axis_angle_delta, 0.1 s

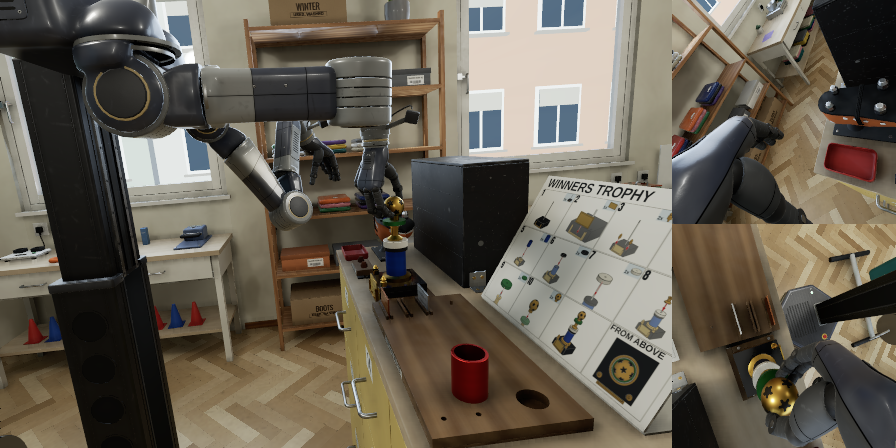R 501 73 221, 49 35 -80, -65 -47 -60, 39, tips 14 20 124, 24 75 125, 6 75 125, -10 40 64, -21 39 58. L 375 430 260, 0 0 -100, -72 -69 0, 96, tips 15 12 123, 21 -106 124, 4 -106 125, -13 -107 122, -28 -104 102. Base. Camera 287 -770 361, 9 98 -20, 99 -11 -7

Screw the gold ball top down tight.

right position: -0.1 0.2 0.0; rotation: 0.00 0.00 -1.00 20.5; gripper: 2.3; thumb: 0.6 4.5 -1.9; index: -0.3 -2.5 -0.8; middle: 0.0 -2.4 -0.9; ring: 0.0 0.0 -0.3; little: 0.1 0.0 -0.3
left position: 0.0 0.0 0.0; rotation: 0.90 0.44 0.02 0.1
base: 0.0 0.0 0.0
